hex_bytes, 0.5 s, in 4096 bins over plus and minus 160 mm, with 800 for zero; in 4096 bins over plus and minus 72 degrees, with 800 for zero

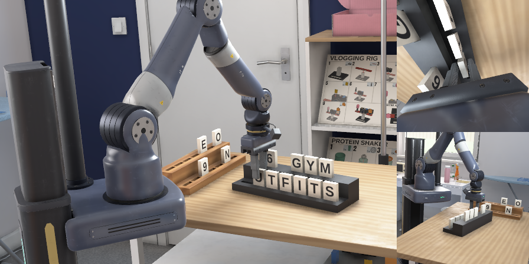R 139 610 1835, -1 100 0, -66 0 -75, 26. Base. Camera 1472, -2 25 97, 100 7 0

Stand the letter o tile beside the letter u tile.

7607AA5087FD801791C2D800800800
